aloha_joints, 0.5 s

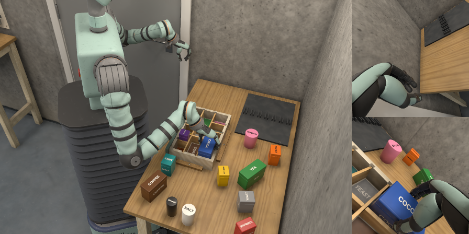R joints 1 22 -17 121 27 -112 92, 384 -273 76, 1 1 -100, 82 -58 0, 53, tips 13 6 105, 18 72 106, 3 72 105. L joints 17 42 -18 131 63 -113 79, 409 237 187, 0 0 -100, -100 0 0, 13, tips 13 -26 105, 18 -52 106, 3 -52 105. Torso joints 344. Base. Camera 1 -1186 1136, 19 71 -68, 97 -25 1
[0.292, 0.741, -0.309, 2.282, 1.104, -1.975, 1.377, 0.17, 0.013, -0.026, 0.105, 0.018, -0.052, 0.106, 0.003, -0.052, 0.105, 0.019, 0.380, -0.288, 2.115, 0.468, -1.957, 1.612, 0.66, 0.013, 0.006, 0.105, 0.018, 0.072, 0.106, 0.003, 0.072, 0.105, 0.344, 0.000, 0.000, 0.000]

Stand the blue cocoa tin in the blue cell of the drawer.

[0.292, 0.741, -0.309, 2.282, 1.104, -1.975, 1.376, 0.17, 0.013, -0.026, 0.105, 0.018, -0.051, 0.106, 0.003, -0.052, 0.105, 0.018, 0.380, -0.292, 2.111, 0.463, -1.947, 1.612, 0.48, 0.013, 0.020, 0.104, 0.018, 0.064, 0.106, 0.003, 0.067, 0.105, 0.344, 0.000, 0.000, 0.000]
